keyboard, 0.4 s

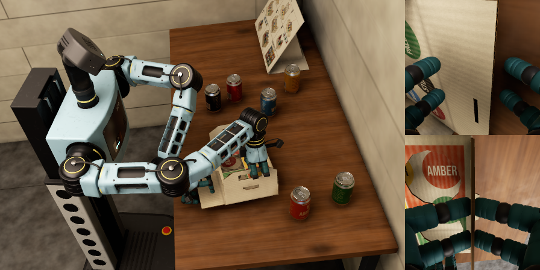R 70 1204 950, 3 98 -18, 18 -18 -97, 0, tips 19 -6 108, 19 7 107, -19 6 108, -19 -6 107. L -117 1320 972, 54 83 11, -82 55 -17, 57, tips 19 36 119, 19 -37 119, -19 -37 119, -19 36 119. Base. Camera 1353, -7 72 69, 100 9 0

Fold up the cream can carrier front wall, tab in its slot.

R> d2 f28 s13 i5 j1 L> d23 r16 w4 j4
